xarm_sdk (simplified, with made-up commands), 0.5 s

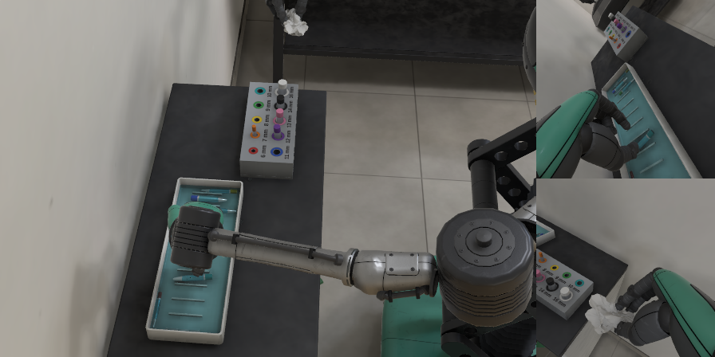R 499 -240 119, -7 36 -93, 97 23 1, 8, tips 11 29 125, 24 53 126, 5 51 128, -10 43 56, -22 42 51. L 567 283 62, 19 1 -98, -5 100 0, 11, tips 15 -29 124, 15 -65 125, 6 -44 74, -10 -40 66, -22 -40 59. Base. Camera 385 897 960, 9 -65 -75, -99 -13 0
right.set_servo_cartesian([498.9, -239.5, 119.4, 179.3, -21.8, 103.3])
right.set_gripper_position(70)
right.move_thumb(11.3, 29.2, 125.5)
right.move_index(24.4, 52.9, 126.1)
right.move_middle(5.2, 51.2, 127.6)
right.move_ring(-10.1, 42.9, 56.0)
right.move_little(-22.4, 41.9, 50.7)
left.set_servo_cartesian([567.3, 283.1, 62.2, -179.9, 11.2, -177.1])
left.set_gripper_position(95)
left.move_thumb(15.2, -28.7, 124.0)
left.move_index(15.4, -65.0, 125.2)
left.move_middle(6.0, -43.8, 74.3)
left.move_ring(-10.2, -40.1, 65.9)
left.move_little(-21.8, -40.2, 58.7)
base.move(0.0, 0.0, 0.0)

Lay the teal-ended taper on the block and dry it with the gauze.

right.set_servo_cartesian([498.7, -239.3, 119.4, 179.3, -21.8, 103.3])
right.set_gripper_position(0)
right.move_thumb(16.0, 49.4, 120.1)
right.move_index(22.1, 44.7, 122.9)
right.move_middle(5.0, 40.4, 121.8)
right.move_ring(-10.2, 43.1, 55.3)
right.move_little(-22.1, 41.9, 50.6)
left.set_servo_cartesian([568.7, 283.5, 69.8, -179.8, 9.7, -174.0])
left.set_gripper_position(141)
left.move_thumb(15.3, -23.6, 124.0)
left.move_index(15.5, -70.2, 125.2)
left.move_middle(5.7, -44.0, 74.7)
left.move_ring(-10.2, -40.4, 65.9)
left.move_little(-20.9, -39.4, 59.1)
base.move(0.1, 0.0, 0.0)
